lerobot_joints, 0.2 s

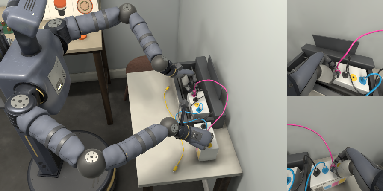R joints 82 34 -90 75 48 -41 94, 747 -133 119, 28 49 -82, 92 -39 8, 0, tips 16 38 125, 16 59 126, 7 45 63, -10 43 56, -22 42 51. L joints 94 30 -108 90 43 -63 138, 695 116 118, 41 -40 -82, -68 -73 2, 0, tips 16 -36 124, 16 -57 125, 7 -45 63, -10 -43 56, -22 -42 51. Torso joints 598. Base. Camera 595 -853 1190, -9 65 -76, 99 10 -3
{"right_j1.pos": 81.8, "right_j2.pos": 33.8, "right_j3.pos": -90.4, "right_j4.pos": 75.4, "right_j5.pos": 47.5, "right_j6.pos": -41.4, "right_j7.pos": 94.3, "right_grip.pos": 0, "right_thumb_x.pos": 15.8, "right_thumb_y.pos": 37.7, "right_thumb_z.pos": 124.7, "right_index_x.pos": 15.6, "right_index_y.pos": 58.5, "right_index_z.pos": 125.8, "right_middle_x.pos": 6.6, "right_middle_y.pos": 44.6, "right_middle_z.pos": 63.0, "right_ring_x.pos": -9.7, "right_ring_y.pos": 43.1, "right_ring_z.pos": 56.1, "right_little_x.pos": -22.1, "right_little_y.pos": 42.2, "right_little_z.pos": 50.7, "left_j1.pos": 93.8, "left_j2.pos": 29.6, "left_j3.pos": -107.6, "left_j4.pos": 89.6, "left_j5.pos": 43.0, "left_j6.pos": -63.4, "left_j7.pos": 138.1, "left_grip.pos": 0, "left_thumb_x.pos": 16.3, "left_thumb_y.pos": -36.2, "left_thumb_z.pos": 124.0, "left_index_x.pos": 16.0, "left_index_y.pos": -57.1, "left_index_z.pos": 125.4, "left_middle_x.pos": 6.8, "left_middle_y.pos": -44.6, "left_middle_z.pos": 63.2, "left_ring_x.pos": -10.0, "left_ring_y.pos": -42.8, "left_ring_z.pos": 55.9, "left_little_x.pos": -22.2, "left_little_y.pos": -42.2, "left_little_z.pos": 50.7, "t1.pos": 598.3, "forward.pos": 0.0, "left.pos": 0.0, "turn_left.pos": 0.0}

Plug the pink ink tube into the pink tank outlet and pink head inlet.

{"right_j1.pos": 81.5, "right_j2.pos": 33.2, "right_j3.pos": -90.7, "right_j4.pos": 74.4, "right_j5.pos": 48.0, "right_j6.pos": -41.2, "right_j7.pos": 93.7, "right_grip.pos": 0, "right_thumb_x.pos": 16.2, "right_thumb_y.pos": 55.6, "right_thumb_z.pos": 118.6, "right_index_x.pos": 18.4, "right_index_y.pos": 41.5, "right_index_z.pos": 119.7, "right_middle_x.pos": 6.5, "right_middle_y.pos": 44.6, "right_middle_z.pos": 63.8, "right_ring_x.pos": -9.9, "right_ring_y.pos": 42.4, "right_ring_z.pos": 56.9, "right_little_x.pos": -21.8, "right_little_y.pos": 42.2, "right_little_z.pos": 50.6, "left_j1.pos": 93.3, "left_j2.pos": 29.1, "left_j3.pos": -107.9, "left_j4.pos": 88.6, "left_j5.pos": 43.3, "left_j6.pos": -63.0, "left_j7.pos": 137.7, "left_grip.pos": 0, "left_thumb_x.pos": 16.2, "left_thumb_y.pos": -52.3, "left_thumb_z.pos": 118.1, "left_index_x.pos": 18.8, "left_index_y.pos": -40.8, "left_index_z.pos": 118.8, "left_middle_x.pos": 6.7, "left_middle_y.pos": -44.5, "left_middle_z.pos": 63.6, "left_ring_x.pos": -10.2, "left_ring_y.pos": -43.2, "left_ring_z.pos": 56.4, "left_little_x.pos": -21.8, "left_little_y.pos": -42.2, "left_little_z.pos": 50.6, "t1.pos": 597.6, "forward.pos": 0.0, "left.pos": 0.0, "turn_left.pos": 0.0}
